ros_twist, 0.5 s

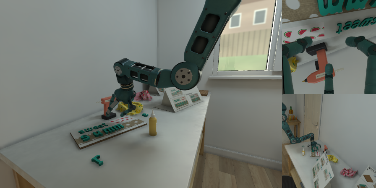R 554 116 77, 58 21 -78, 43 74 52, 76, tips 0 -47 153, 40 23 152, -40 23 152. Base. Camera -29 463 287, 72 -67 -19, -68 -73 -3

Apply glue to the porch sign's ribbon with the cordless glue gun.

twist: {linear: {x: 0.055, y: -0.036, z: 0.023}, angular: {x: 1.13, y: -0.30, z: -0.84}}
gripper: {position: 0.077}
thumb: {thumb_x: 0.000, thumb_y: 0.000, thumb_z: 0.000}
index: {index_x: 0.000, index_y: 0.000, index_z: 0.000}
middle: {middle_x: 0.000, middle_y: 0.000, middle_z: 0.000}
cmd_vel: {linear: {x: 0.000, y: 0.000}, angular: {z: 0.000}}
